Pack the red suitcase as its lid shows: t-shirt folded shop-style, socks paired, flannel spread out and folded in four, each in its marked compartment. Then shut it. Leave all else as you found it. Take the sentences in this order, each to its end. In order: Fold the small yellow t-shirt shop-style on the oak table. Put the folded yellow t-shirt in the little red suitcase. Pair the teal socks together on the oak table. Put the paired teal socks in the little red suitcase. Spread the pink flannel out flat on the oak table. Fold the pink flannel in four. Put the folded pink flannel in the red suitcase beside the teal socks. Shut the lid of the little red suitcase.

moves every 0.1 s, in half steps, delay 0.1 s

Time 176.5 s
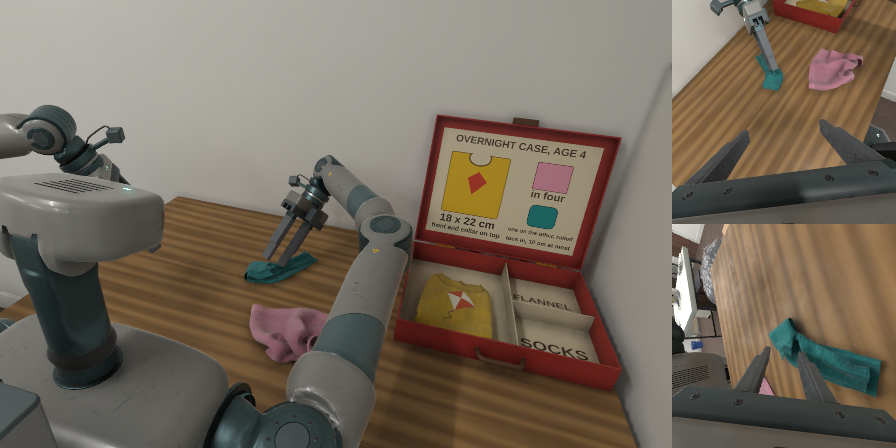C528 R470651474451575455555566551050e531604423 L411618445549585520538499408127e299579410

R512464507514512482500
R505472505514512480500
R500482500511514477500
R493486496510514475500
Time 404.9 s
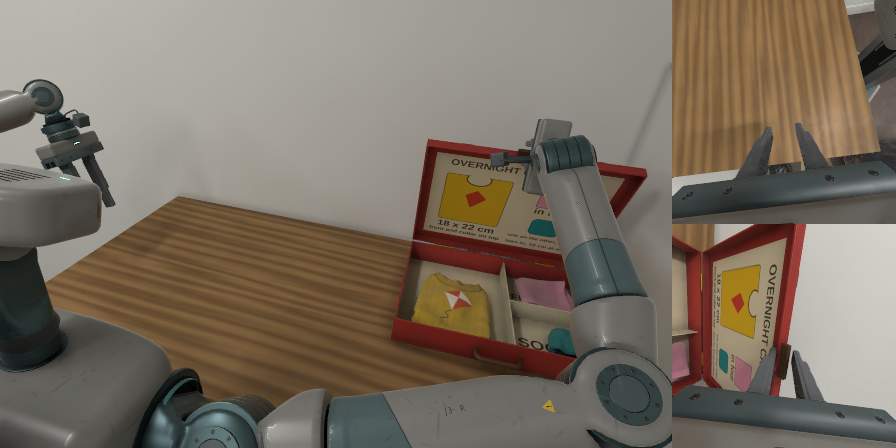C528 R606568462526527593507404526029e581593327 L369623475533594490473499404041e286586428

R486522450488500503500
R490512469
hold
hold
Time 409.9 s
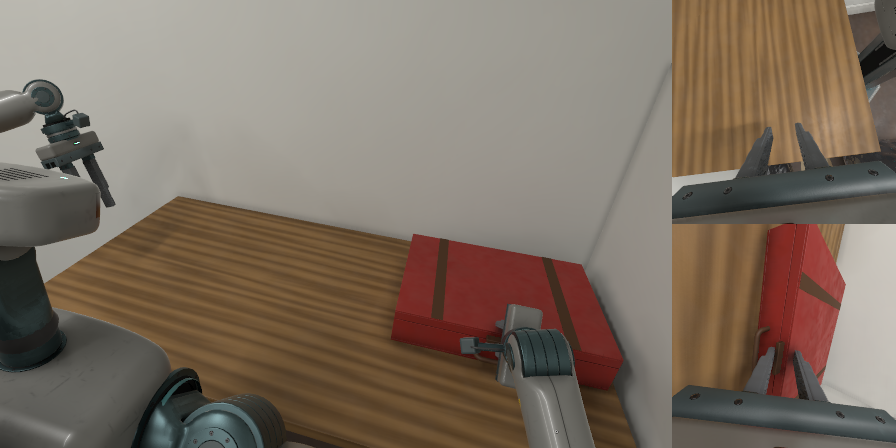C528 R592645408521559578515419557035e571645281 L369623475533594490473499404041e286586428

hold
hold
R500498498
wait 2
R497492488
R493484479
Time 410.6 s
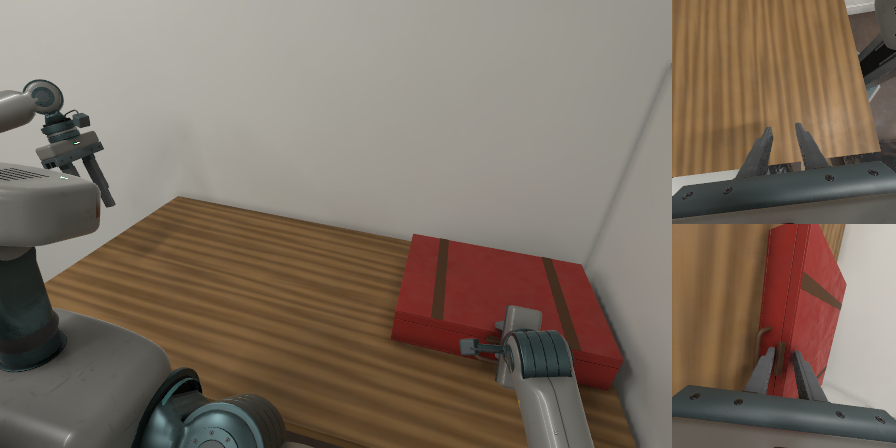C528 R591645408521559578515419557035e570646281 L369623475533594490473499404041e286586428

R489472466e492516492
R487462456500500500515e492518492
R485448446e492514494
R482432445500500500520e497502497
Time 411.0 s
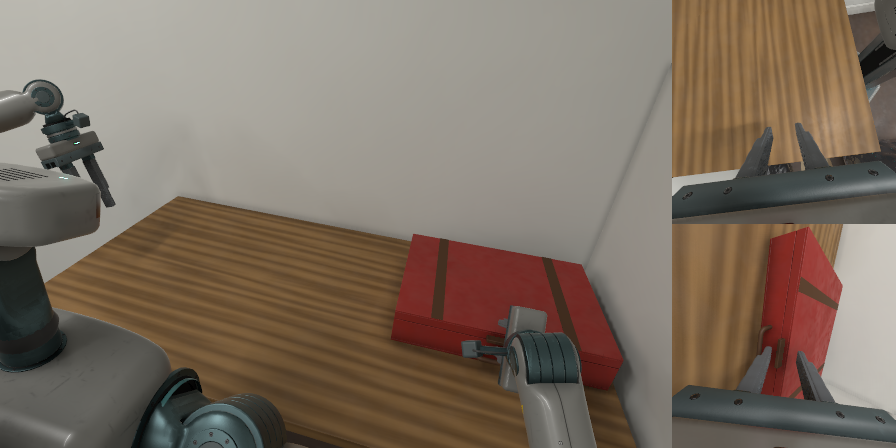C528 R590641402521559578516419557050e569648279 L369623475533594490473499404041e286586428

R481418447e505488505
R481412455500500500512e514476513
R482414467e522468521
R484420477e523464525
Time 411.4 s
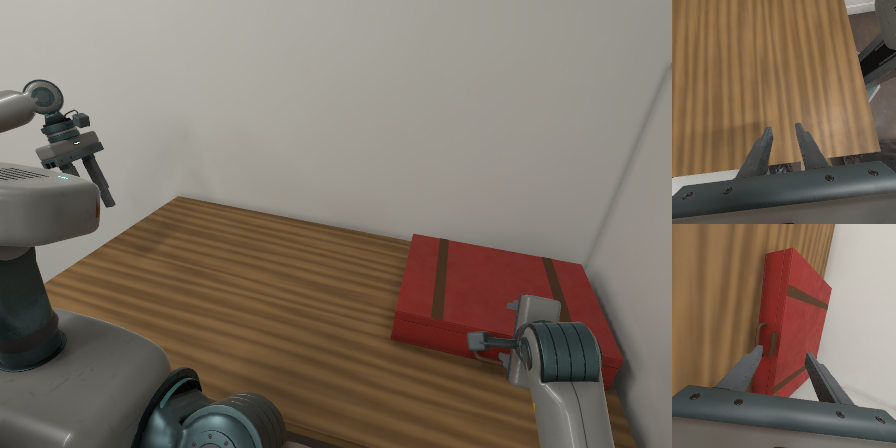C528 R586625393521559578515419556078e570646281 L369623475533594490473499404041e286586428

R488438486
R490454492
R493474496
R496486499500500500503
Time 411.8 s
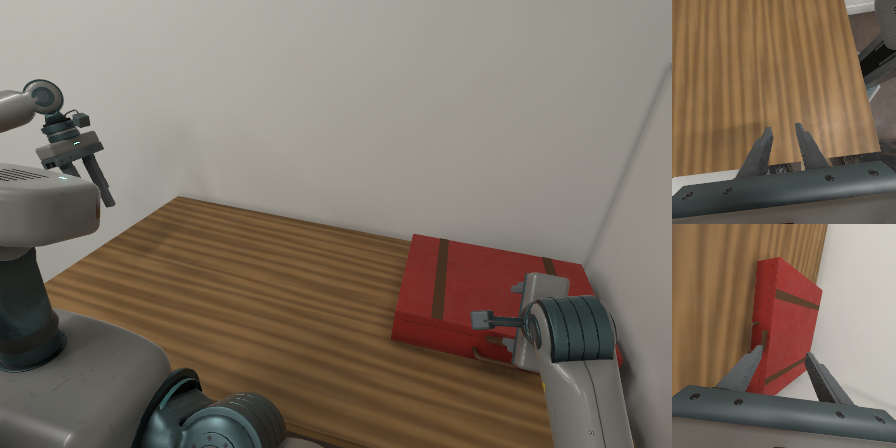C528 R585616391521559578516419557078e573641284 L369623475533594491473500404041e286586428

hold
R500498498
hold
hold
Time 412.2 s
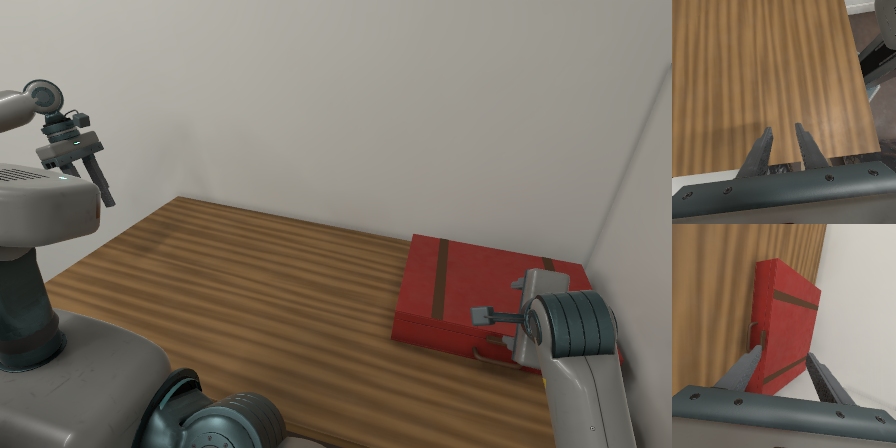C528 R585616391521559578516419557081e573641284 L369623475533594490473499404041e286586428

hold
hold
hold
hold
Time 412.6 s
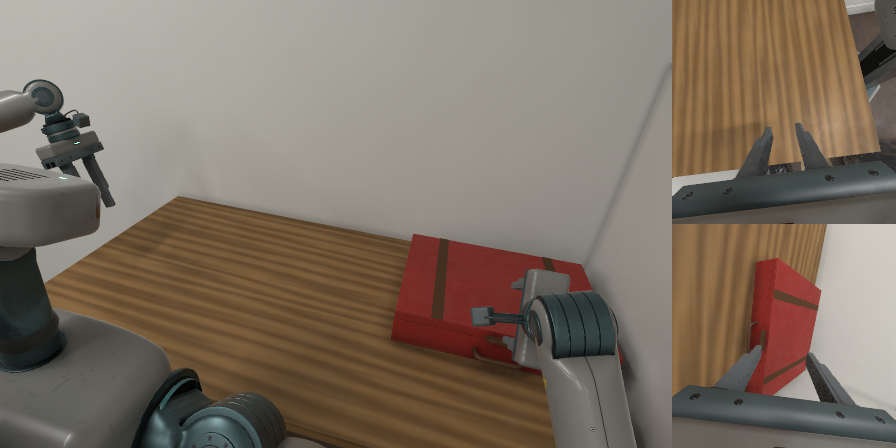C528 R585616391521559578516419557081e573641284 L369623475533594490473499404041e286586428

hold
hold
hold
hold
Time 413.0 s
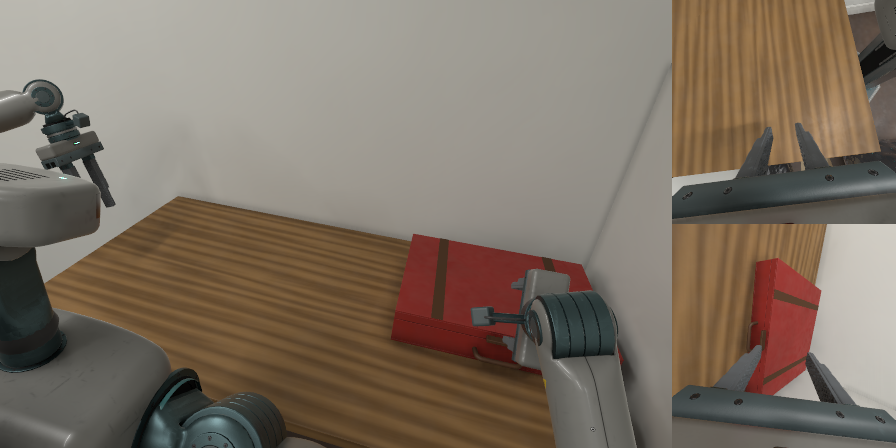C528 R585616391521559578516419557081e573641284 L369623475533594490473499404041e286586428

done
